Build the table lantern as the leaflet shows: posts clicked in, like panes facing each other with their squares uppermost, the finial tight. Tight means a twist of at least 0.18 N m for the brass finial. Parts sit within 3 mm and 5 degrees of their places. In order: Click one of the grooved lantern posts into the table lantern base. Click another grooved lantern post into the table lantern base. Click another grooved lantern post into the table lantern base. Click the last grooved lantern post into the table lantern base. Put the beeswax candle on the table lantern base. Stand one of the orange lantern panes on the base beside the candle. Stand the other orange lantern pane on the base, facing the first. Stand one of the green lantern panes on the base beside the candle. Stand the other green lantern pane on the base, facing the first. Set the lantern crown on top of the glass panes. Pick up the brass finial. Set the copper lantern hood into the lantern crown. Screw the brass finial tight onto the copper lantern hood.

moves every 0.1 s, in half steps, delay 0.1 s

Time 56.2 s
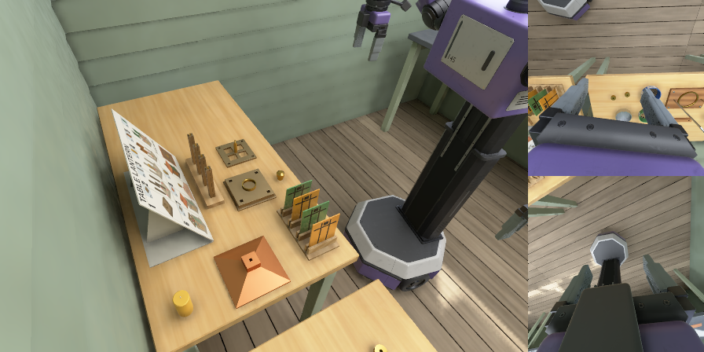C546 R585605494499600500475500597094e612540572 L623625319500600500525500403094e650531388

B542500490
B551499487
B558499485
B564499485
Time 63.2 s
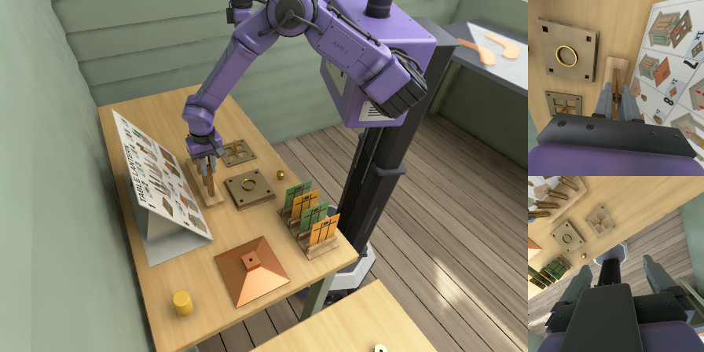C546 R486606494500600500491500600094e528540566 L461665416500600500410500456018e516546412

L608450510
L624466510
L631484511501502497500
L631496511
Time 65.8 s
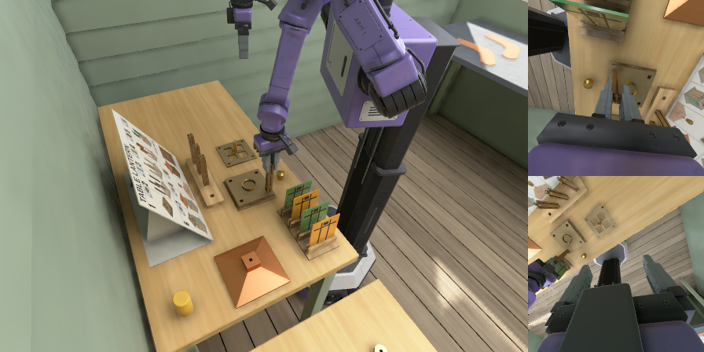C546 R487606494500600500491500600094e528540566 L509667421500600500410500457018e530531416

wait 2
L500506500
L500514500
L500520500
L502520499
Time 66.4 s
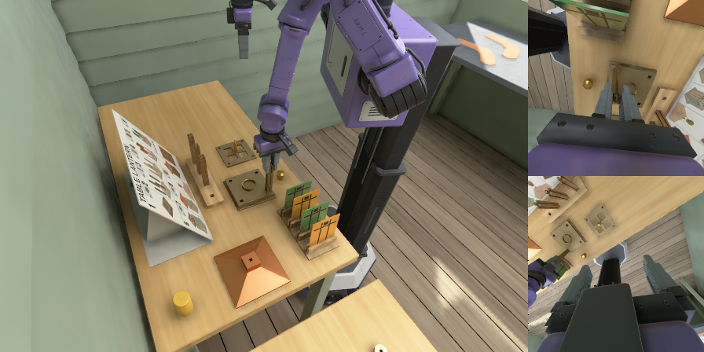C546 R487605494500600500491500600094e528540566 L509668421500600500410500457018e530532416

L502520499500500500500
L502518499
L502512499
L502504499
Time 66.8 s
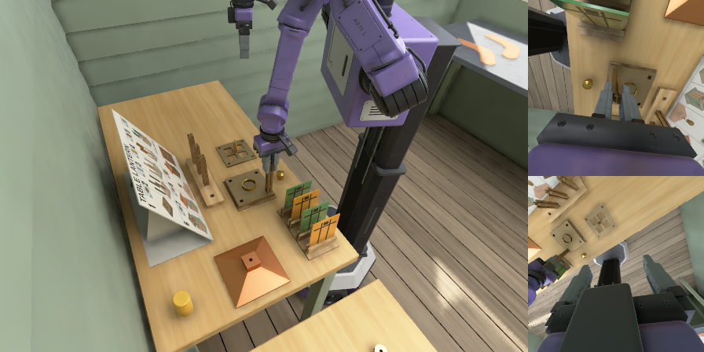C546 R487605494500600500491500600094e528540566 L509668421500600500410500457018e529532416

L502498499
L502494499
L502492499
hold
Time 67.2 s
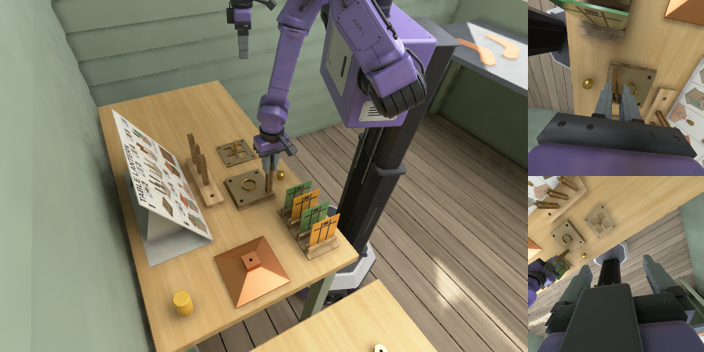C546 R486606494500600500492500600094e528540566 L509668421500600500410500457018e530532416

hold
L502492499500500500519
hold
hold
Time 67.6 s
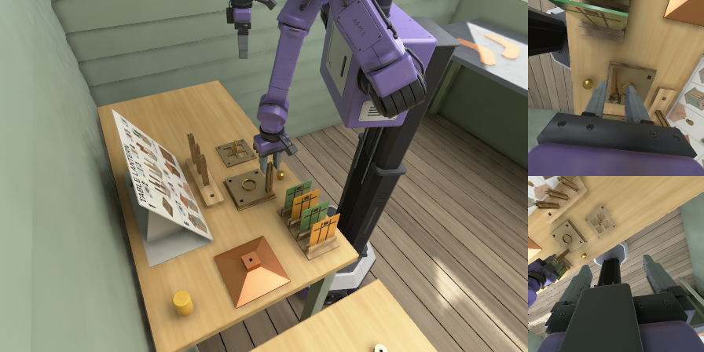C546 R486605494500600500492500600094e528540566 L509667421500600500410500457036e530531416

hold
L498496501
L498474501
L498448501500502500500e549464498
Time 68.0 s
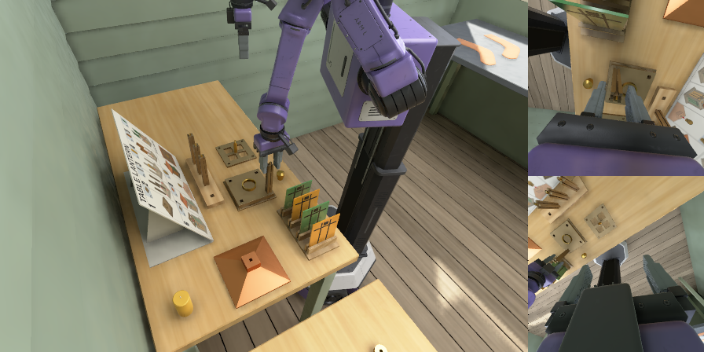C546 R486606494500600500491500600094e528540566 L509667421500600500410500457037e530531416

L489436501500516500500
L477444503499532498500
L461458508499542498500
L450470509499546498506
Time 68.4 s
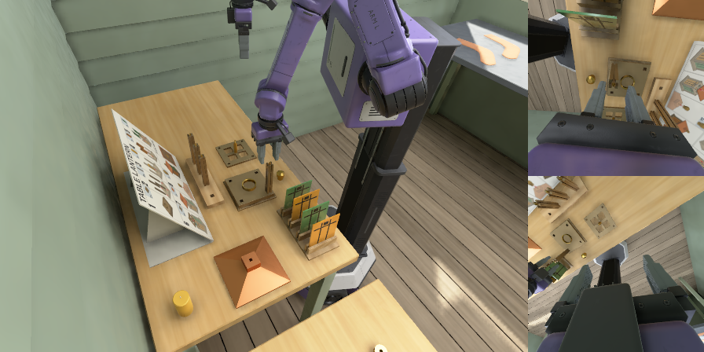C546 R487605494500600500491500600094e528540566 L507656421500600500405500468037e538525415

L444478510500546500500
L443484508500546500500
L443488508500546500500
L441490509500546500500
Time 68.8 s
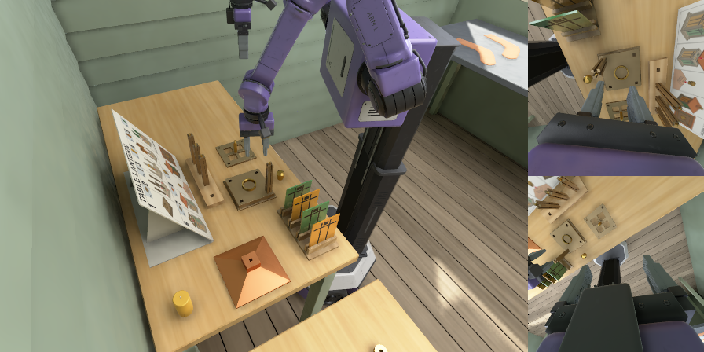C546 R486606494500600500491500600094e528540566 L497653423500600500400500495043e538525411

L442494511500546500500
L440496512500546500500
L439498510501546502500
L439498510501546502500
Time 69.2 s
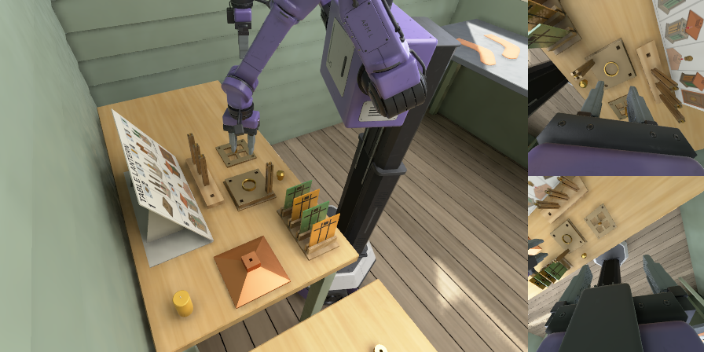C546 R487606494500600500491500600094e528540566 L487652424501600500403501524043e532528408

L441500509501544502500
L442504511500544500500
L442506511500544500500e465532490
L442508511500546500500e466534491
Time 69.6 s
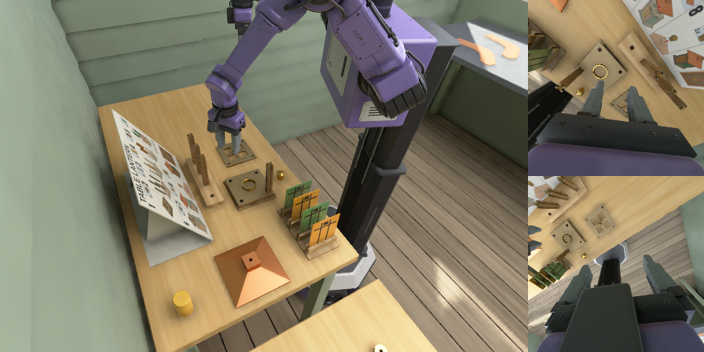C546 R487605494500600500491500600094e528540566 L476652426501600500413500549043e526532404

L441510509501546502500
L442512511501546502500
L441512509501546502500
L441514509501546502500
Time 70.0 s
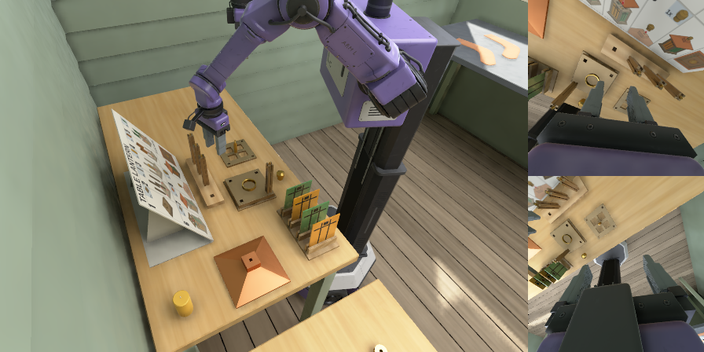C546 R487606494500600500491500600094e528540566 L466654428500600500430500572043e520539401

L444516510500546500500
L448516510500542500500
L463510507500530500500
L481504503501514502500
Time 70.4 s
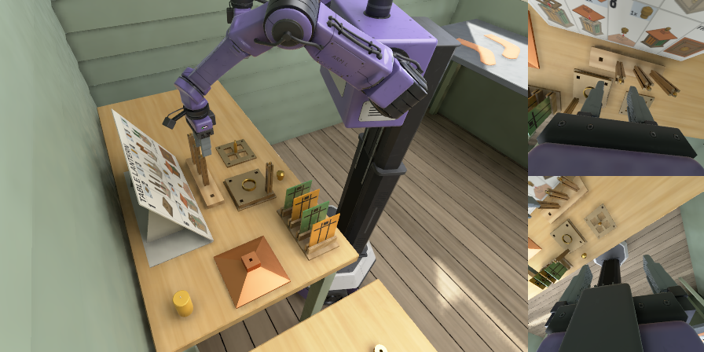C546 R487606494500600500491500600094e528540566 L456656430501600500452501588043e514548399

hold
hold
hold
L500524500
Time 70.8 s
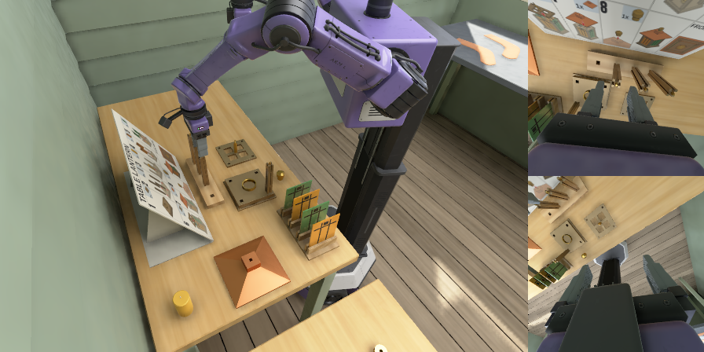C546 R487605494500600500491500600094e528540566 L455656430500600500456500590043e513550399

L500546500
L500560500
L500552500
L500542500
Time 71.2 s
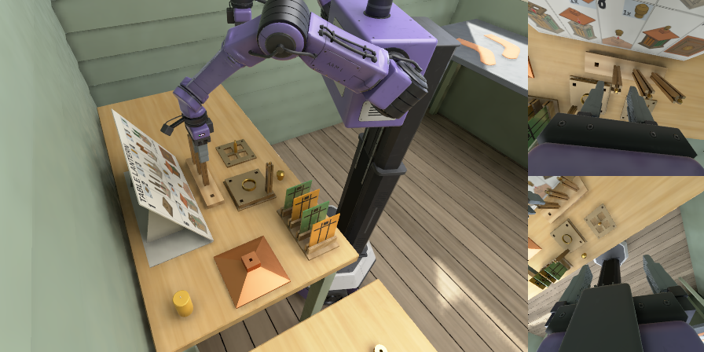C546 R487606494500600500491500600094e528540566 L455664430501600500455500589043e511553400

L501530502
L501518502
hold
hold
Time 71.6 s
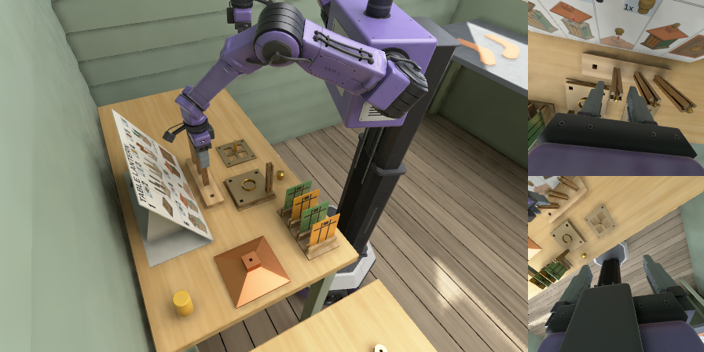C546 R487606494500600500491500600094e528540566 L455669430500600500455500590043e509557401

L500500500498502501460
L502498499500502500460
L502498499500500500472
hold
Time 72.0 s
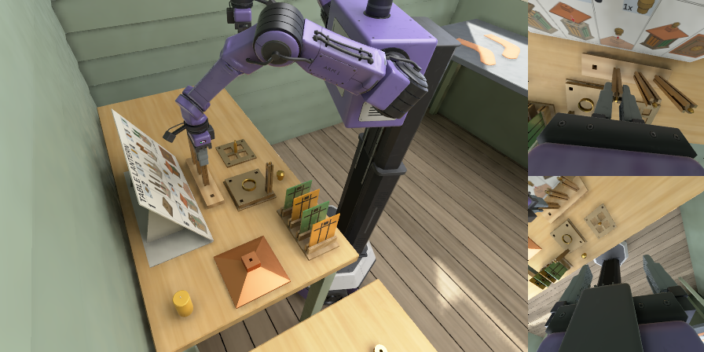C546 R487606494500600500491500600094e528540566 L455669430500600500456500590018e509557401

L500500500
hold
hold
L500472500
L505444502
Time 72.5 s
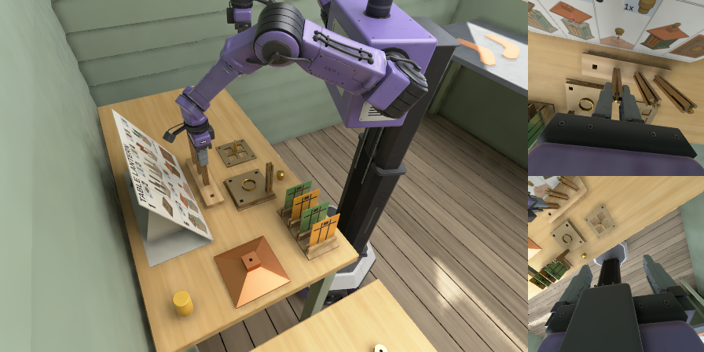C546 R487606494500600500491500600094e528540566 L455669430500600500456500590018e509557401

L531426511
L566432521500502500500
L598450529
L614468534
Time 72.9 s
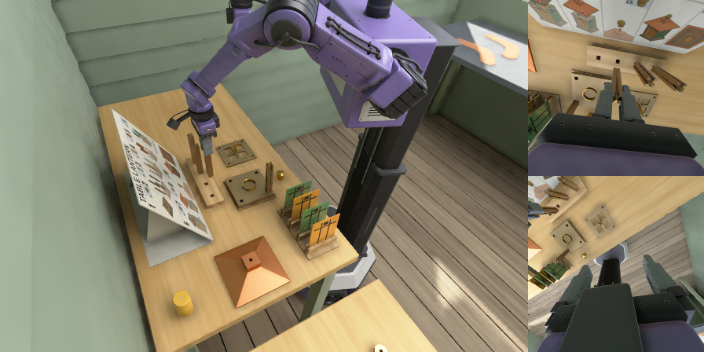C546 R486606494500600500491500600094e528540566 L461658432500600500456500590018e514548400

L622488536
L620500537
L614512534
L604518532
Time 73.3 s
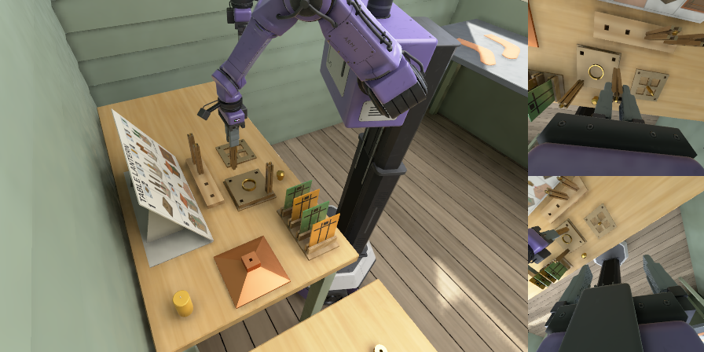C546 R487606494500600500492500600094e528540566 L482655438499600500456500590018e522536404

L589522527
L573520522500502500500
L545512512
Le507496517
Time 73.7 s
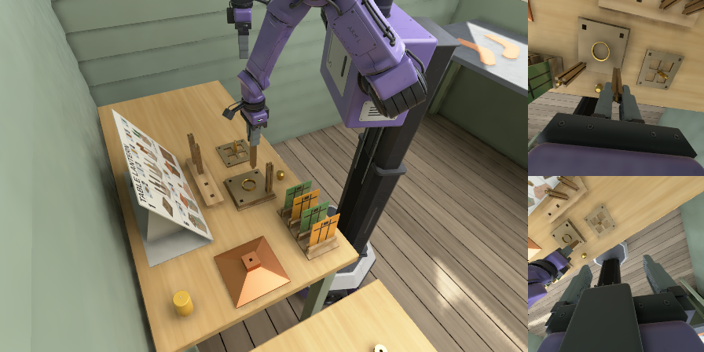C546 R487606494500600500491500600094e528540566 L497659443499600500457500590018e527532411

hold
hold
hold
L500500500
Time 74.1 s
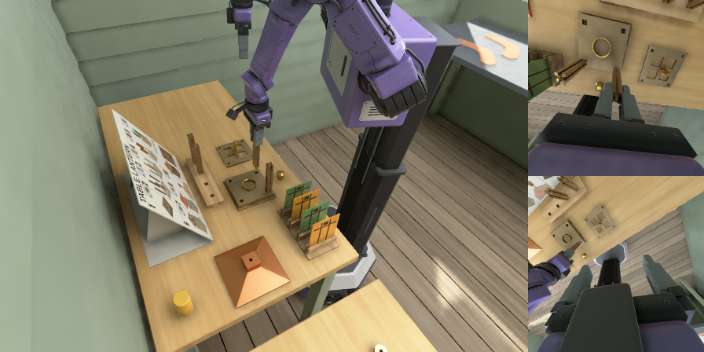C546 R486606494500600500491500600094e528540566 L498659443500600500457500590018e528532413

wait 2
L500510500
L501522502
L501528502
L501526502
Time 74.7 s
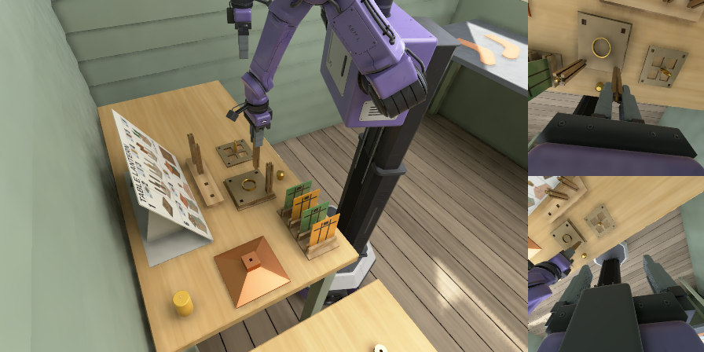C546 R487606494500600500491500600094e528540566 L498661443500600500457500590018e527533414

L500520500
L500518500
L499516498
L500516500
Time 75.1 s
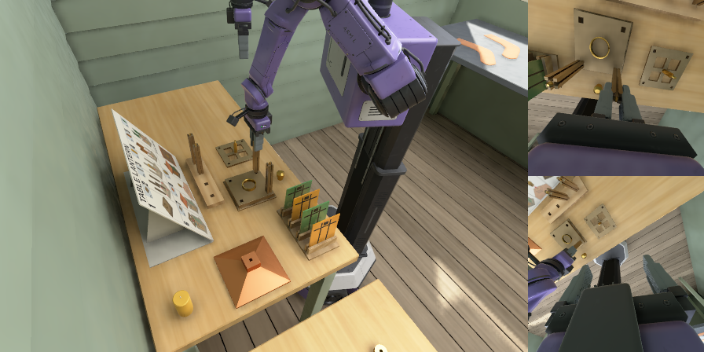C546 R487606494500600500491500600094e528540566 L498665444500600500457500590018e525535416

L500510500
L500504500500500500500
hold
hold
